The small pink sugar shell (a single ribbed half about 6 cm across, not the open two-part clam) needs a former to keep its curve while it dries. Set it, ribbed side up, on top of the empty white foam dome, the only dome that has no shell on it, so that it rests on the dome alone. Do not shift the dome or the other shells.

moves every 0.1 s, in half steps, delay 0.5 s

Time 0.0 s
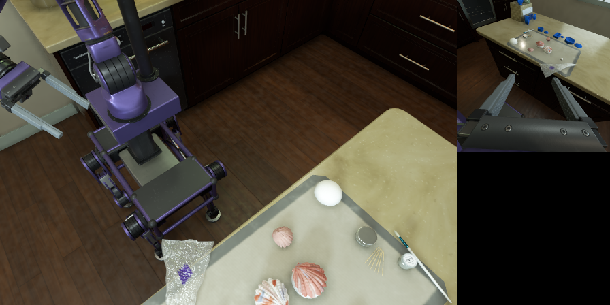C555 R418617355579553468464497407080e384569461

hold
Re484506504
Re459514508
Re442522511
R500502500e437528509
Re434532508
Re434534504
Re435536501
R499502498e436538495
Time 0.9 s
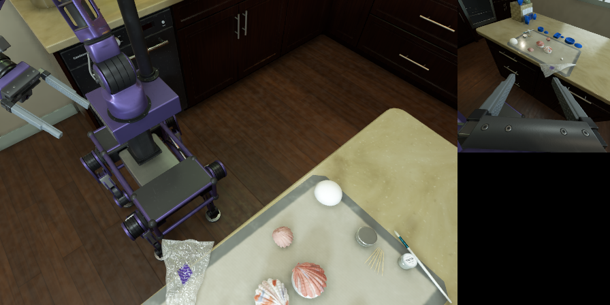C555 R418617355579553468464497407080e377572463

Re437540493
Re441542491
R500500500e443544487
Re444546485
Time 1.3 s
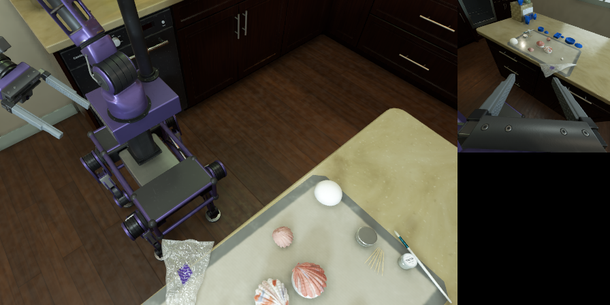C555 R418617355579553468464497407080e362579464

R502500499e447546481
R508504498501500502500e459536479
R529510491502500504500e487508475
R553516485503502505500e512478471
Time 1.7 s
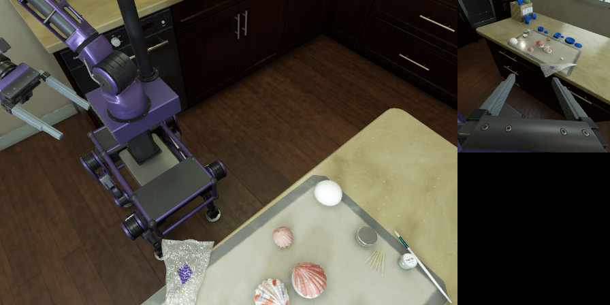C555 R418617355579553468464497407080e349588462

R577522479504504507500
R591526474505504509500
R596528471505504509500
R594528472506506511500
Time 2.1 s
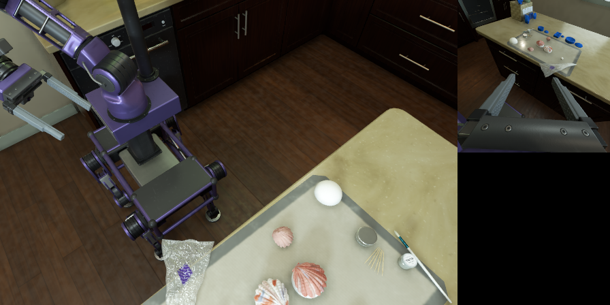C555 R422618354578554468464497407080e341595457

R594528472506506511500e573446445
R594528472506506511500e578452442
R593528471508506511500e592452447
R596530471508506514500e608454451
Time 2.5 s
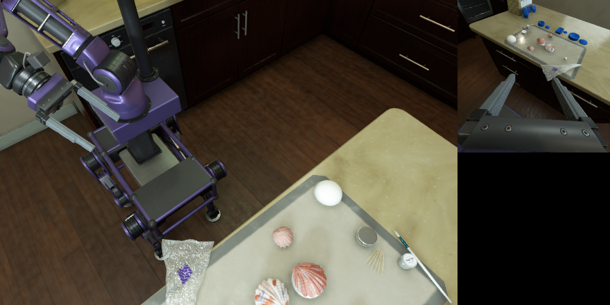C555 R441624348573560468461498408080e351584448

R594530472507506512500
R583526474506506511500
R562518480505506509500
R541512487503504505500e566488492
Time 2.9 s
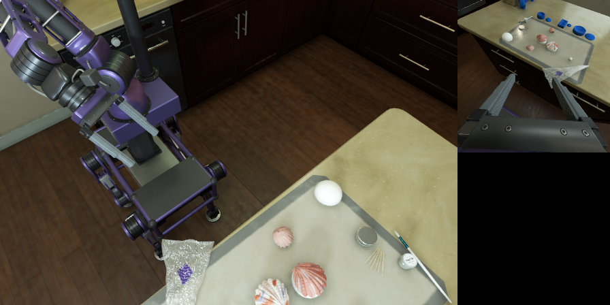C555 R459630343567567469458500409080e368572436

R529512491503502505500e556492495
R531510490503502505500e579492508
R532502492500502504500e606496529
R541502487500504504500e633506533
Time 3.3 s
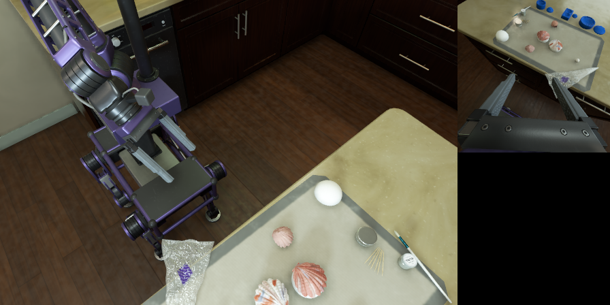C555 R478636338559575470454500411080e393566429

R565518477505506509500e658522511
R588530473508506511500e656536491
R594534472507506512500e639548480
R594534472506506511500
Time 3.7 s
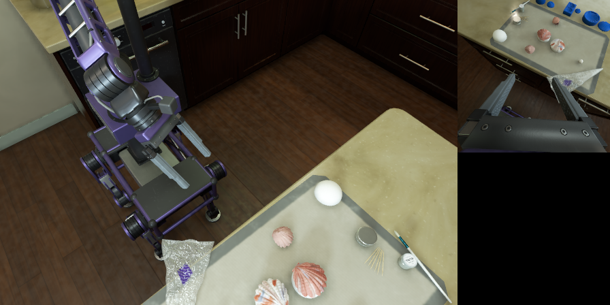C555 R484637337557577470453500412080e410564431

R591538472506504511500
R587546472506504511500
R583552474505506509500
R579560474505504509500
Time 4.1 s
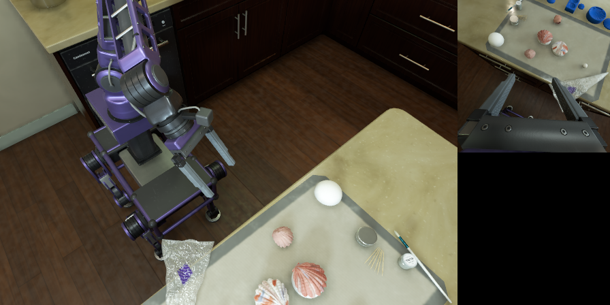C555 R504644331548583472449500414080e442571431

R566568474504504507500
R550568475502502504500
R532554483
R517538489
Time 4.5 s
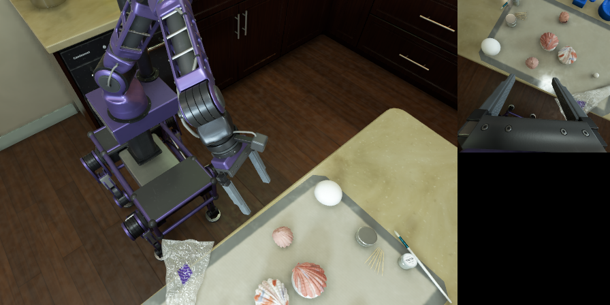C555 R522655325540588475446500416080e463585423

R507518496
hold
hold
hold
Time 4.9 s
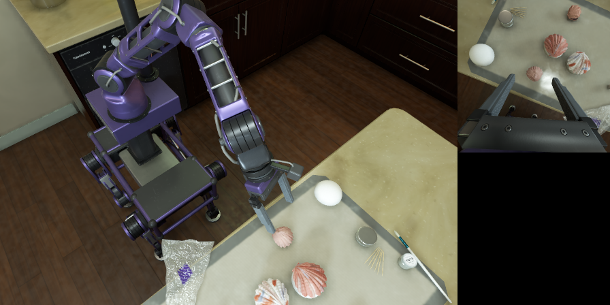C555 R532668321537590476445500417080e472596416

R503516496
R507532492e517522493
R510546488e519528490
R512550489500500500486e515526485
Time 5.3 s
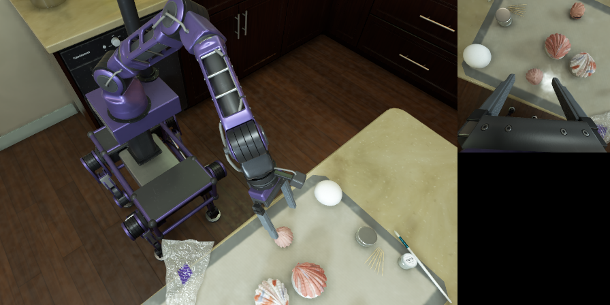C555 R532669320538589475445500417080e473597415

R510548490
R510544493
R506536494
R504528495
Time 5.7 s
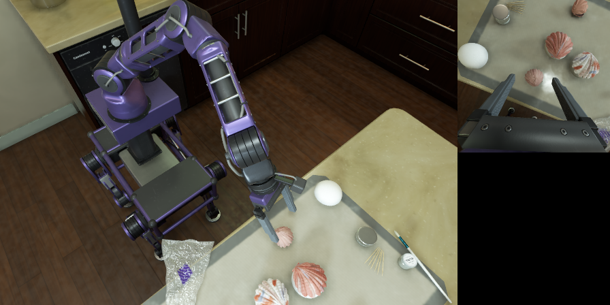C555 R533676319537589476445500417080e475601414

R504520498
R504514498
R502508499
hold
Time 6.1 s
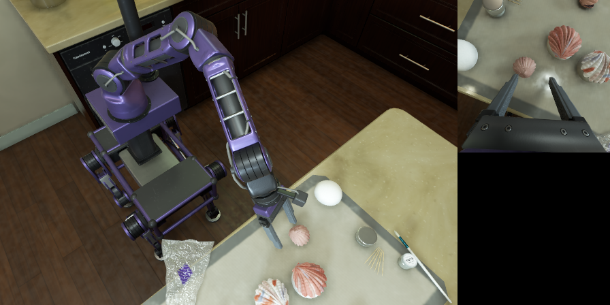C555 R535685317537589476445500417066e478605411

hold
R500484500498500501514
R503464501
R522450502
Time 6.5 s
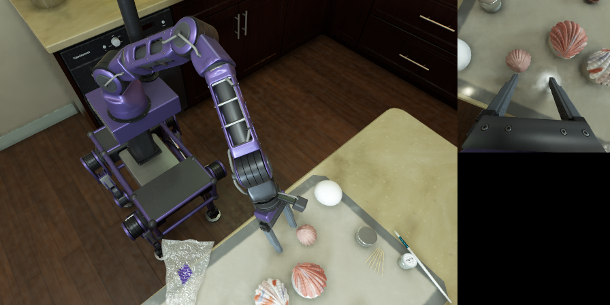C555 R536688317538589476445501417066e478607410

R542452502
R556474504
R561496504500500500486
R549522503
R530536502
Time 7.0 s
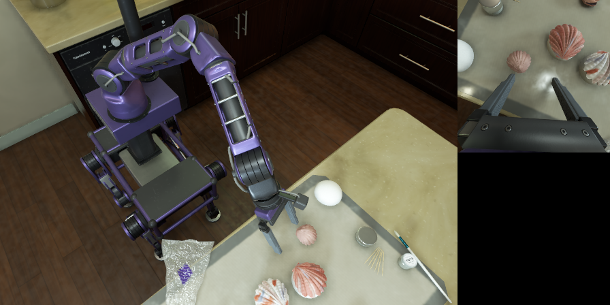C555 R536683317537589475445500417080e478605411

R513538500
R504532500
R500526500
R500518500
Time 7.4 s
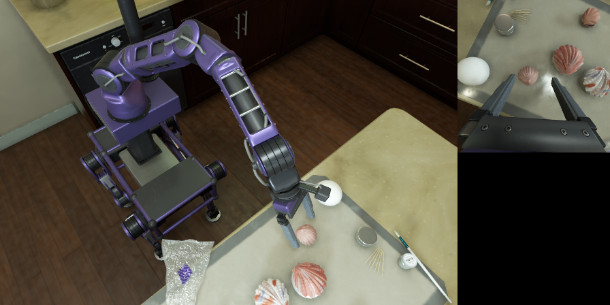C555 R548679318537590475445500417066e481612409

R500510500
hold
hold
R500504500501500502497
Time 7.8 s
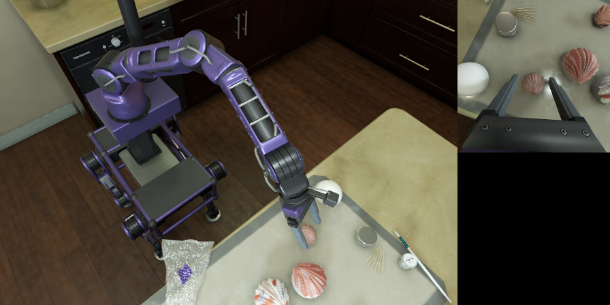C555 R551687318537589475445500417066e482615408

hold
hold
R498502496500500500497
hold
R496502497498502501497
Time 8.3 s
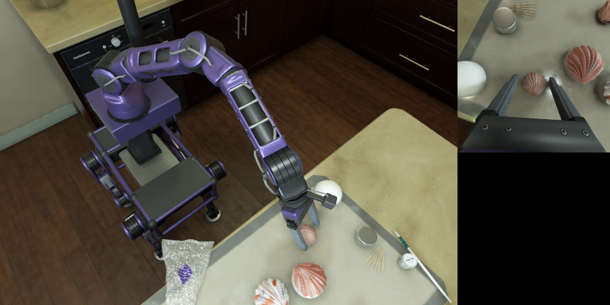C555 R551688318538589475445500417066e482615408

hold
R499502498500500500497
hold
hold
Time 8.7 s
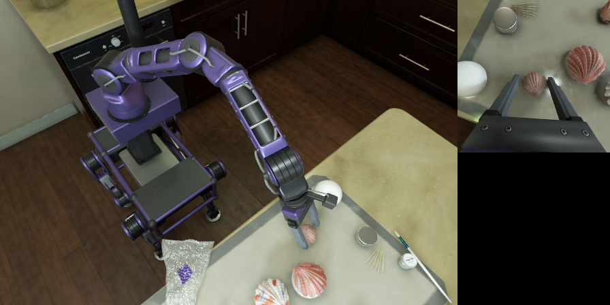C555 R551688318538590476445501417061e482615407

R501496502
R501482502498500501497
R505458504498500501496e500492509
R507438510500500500508e498488508
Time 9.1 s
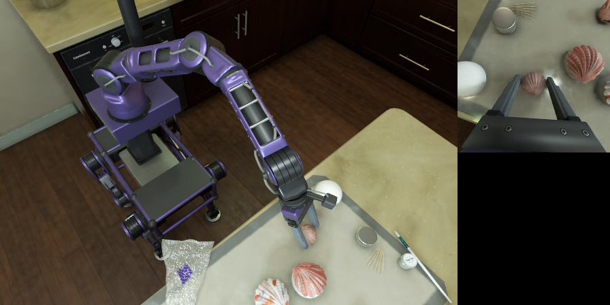C555 R551688318538589476445501417056e482615407

R518434522
R535442540
R550460555
R553486560
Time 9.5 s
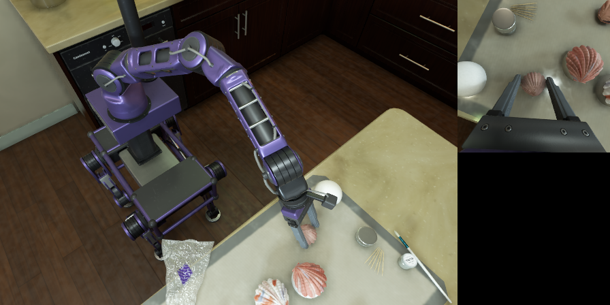C555 R551684318537589475444500417054e482614408

R547502554
R537506539
R521504523
R510502510
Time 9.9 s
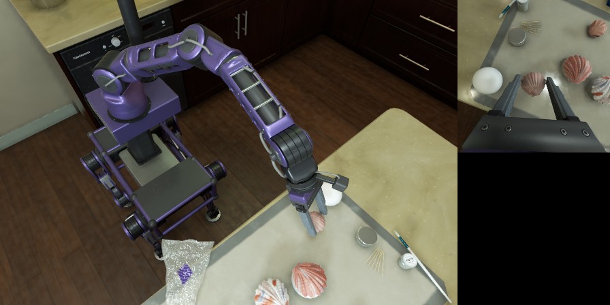C555 R558672326537589475445500417054e482612413

hold
hold
hold
R504502516
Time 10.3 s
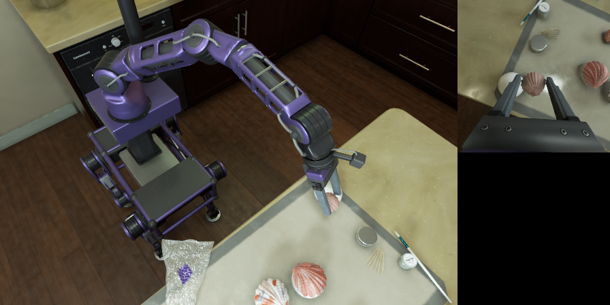C555 R566672335537590475445500417054e484613417

R511504533
R515506544
R515508544
R515516540
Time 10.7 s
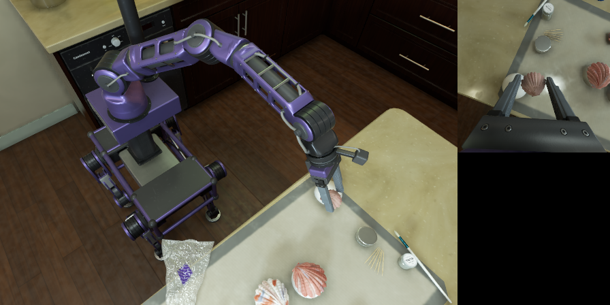C555 R566673335537589475445500417054e484613417

R511524528
R506528515
R502526508e508512511
R501520502
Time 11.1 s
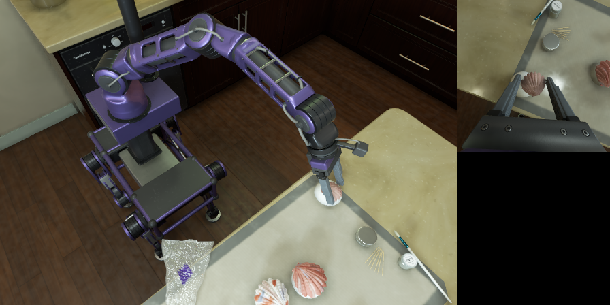C555 R569674345537589475445500417054e485612424

R500514500
hold
hold
hold
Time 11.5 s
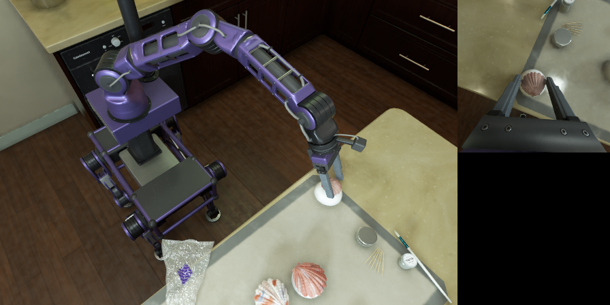C555 R570679348537589475445500417054e487613427

R499500498500500500518
hold
R500500500
hold
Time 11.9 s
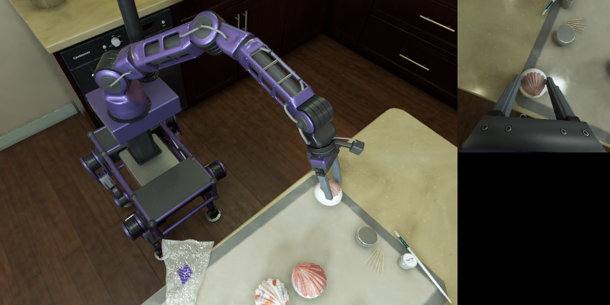C555 R570681348537590475445500417054e487614428

R500496500500500500508
R498482501
R495464503
R489442508
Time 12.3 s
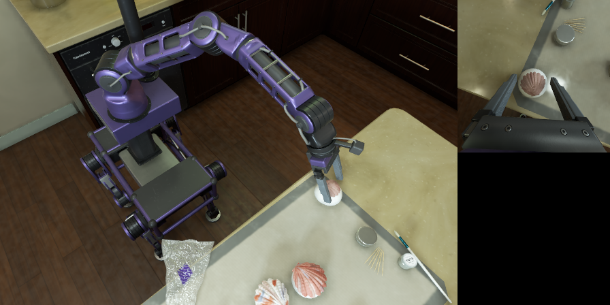C555 R570681348537590475445500417072e487614428

R483426511
R478420514
R476422515
R478436514
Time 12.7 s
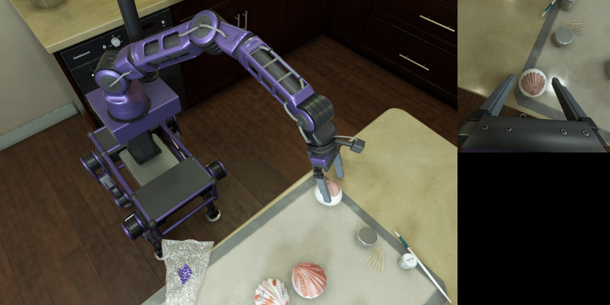C555 R570677348537590475445500417080e486612428

R484452513
R492474506
R496492502
hold
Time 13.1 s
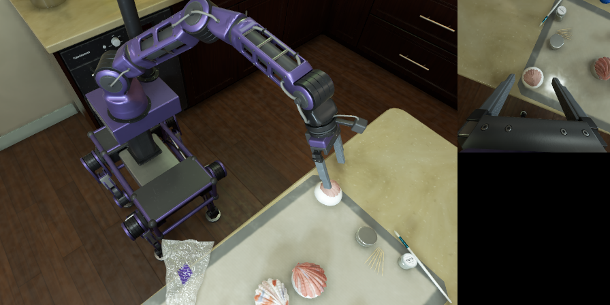C555 R565659351537589475445500417080e481604431

hold
hold
hold
hold
